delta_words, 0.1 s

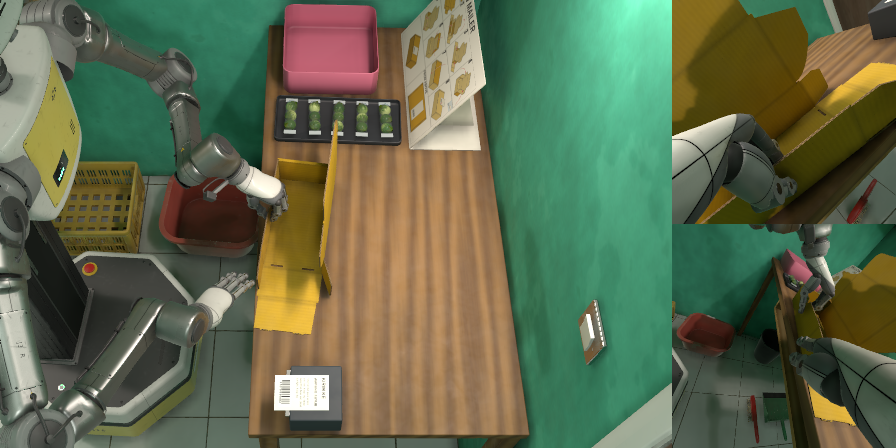R -214 1582 704, 0 100 2, 46 -2 89, 40, tips 30 105 101, 29 155 105, 5 166 110, -19 156 105. L -101 1572 973, 9 100 -1, -98 9 18, 0, tips 17 -41 133, 22 -55 134, 6 -54 135, -12 -53 131. Base. Camera 2418, 3 85 52, 100 -4 0

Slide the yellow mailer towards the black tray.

R right 0 close 1t500500500r500500500 L down 7 tipaway 0 open 1t501474489i500514493m500507497r501504498 B500500500
